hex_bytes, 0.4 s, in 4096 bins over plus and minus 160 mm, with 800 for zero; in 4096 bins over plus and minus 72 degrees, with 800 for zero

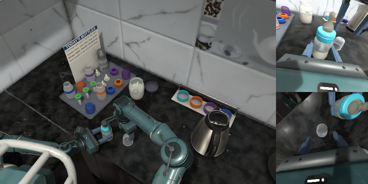R -74 906 518, 0 100 0, -60 1 80, 72. L -174 952 542, 78 25 57, 59 0 -81, 49. Base. Camera 998, -2 77 64, 100 2 0

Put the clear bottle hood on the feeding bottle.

7F97F28887FA8047B25858008008008008008009BA800800800
